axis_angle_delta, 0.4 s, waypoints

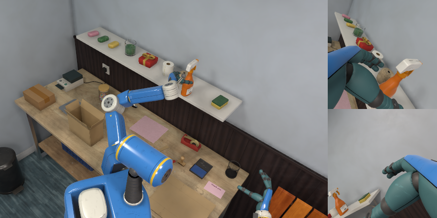R 544 -89 1386, -16 99 -3, 92 16 35, 96, tips 15 -12 123, 21 106 124, 4 106 125. L 493 550 1476, 91 27 -32, 31 -95 7, 88, tips 15 4 125, 21 -98 126, 4 -98 125. Base. Camera -151 -593 2382, 32 68 -66, 93 -35 10

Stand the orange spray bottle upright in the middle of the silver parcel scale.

right position: 0.0 0.0 0.0; rotation: -0.93 -0.25 0.26 0.1
left position: -1.8 3.1 -5.4; rotation: 0.06 0.54 0.84 13.6; gripper: 8.8; thumb: 0.0 0.1 -0.1; index: 0.0 0.0 0.0; middle: 0.0 0.0 0.0
base: 0.0 0.0 0.0
